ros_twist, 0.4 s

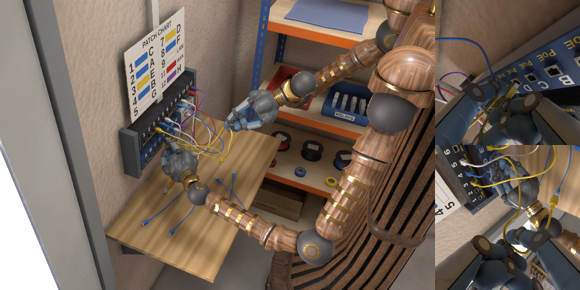R 543 192 400, 72 40 -56, -58 79 -18, 0, tips 0 21 147, 9 1 179, 0 -25 104, -11 1 179. L 782 183 214, 72 -69 -6, 69 72 -4, 0, tips 0 -21 149, 14 1 181, 0 24 105, -12 0 181. Base. Camera 266 1226 1254, 22 -72 -66, -94 -34 5

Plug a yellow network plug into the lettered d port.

right_twist: {linear: {x: 0.000, y: 0.000, z: 0.000}, angular: {x: 0.00, y: 0.00, z: 0.00}}
right_gripper: {position: 0.000}
right_thumb: {thumb_x: 0.000, thumb_y: 0.001, thumb_z: 0.005}
right_index: {index_x: 0.000, index_y: 0.000, index_z: 0.000}
right_middle: {middle_x: 0.000, middle_y: 0.000, middle_z: 0.000}
right_ring: {ring_x: 0.000, ring_y: 0.000, ring_z: 0.000}
left_twist: {linear: {x: 0.005, y: 0.000, z: 0.006}, angular: {x: -0.06, y: 0.28, z: -0.04}}
left_gripper: {position: 0.000}
left_thumb: {thumb_x: 0.000, thumb_y: 0.000, thumb_z: 0.000}
left_index: {index_x: 0.000, index_y: 0.000, index_z: 0.000}
left_middle: {middle_x: 0.000, middle_y: 0.000, middle_z: 0.000}
left_ring: {ring_x: 0.000, ring_y: 0.000, ring_z: 0.000}
cmd_vel: {linear: {x: 0.000, y: 0.000}, angular: {z: 0.000}}
